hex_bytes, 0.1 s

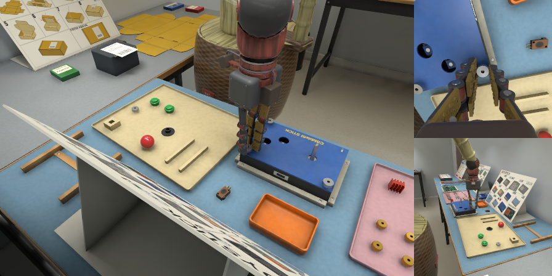R 85 394 424, 0 100 1, -75 1 -66, 19. Camera 457, -1 66 75, 100 1 0

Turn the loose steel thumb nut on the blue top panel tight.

80280A805800800875EC3
